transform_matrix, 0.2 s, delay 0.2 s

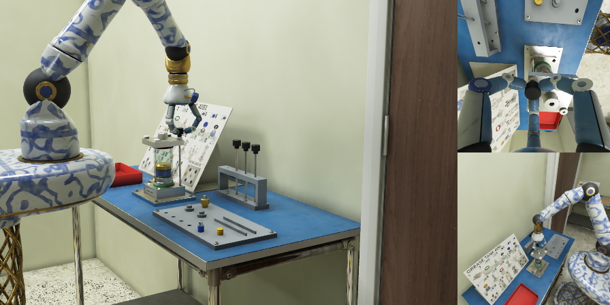R 474 113 192, -1 -1 -100, -90 43 0, 23, tips 0 -22 133, 15 8 133, -16 10 133. Base. Camera -327 -1491 472, 51 84 -19, 85 -52 0
matrix: -0.428 -0.904 -0.007 0.474 -0.904 0.428 -0.010 0.113 0.012 0.002 -1.000 0.192; gripper: 0.023; thumb: 0.000 -0.022 0.133; index: 0.015 0.008 0.133; middle: -0.016 0.010 0.133
base: 0.000 0.000 0.000

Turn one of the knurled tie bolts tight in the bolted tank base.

matrix: -0.951 -0.310 -0.007 0.475 -0.310 0.951 -0.008 0.113 0.009 -0.005 -1.000 0.191; gripper: 0.004; thumb: 0.000 -0.003 0.121; index: -0.007 -0.004 0.112; middle: 0.008 -0.005 0.111
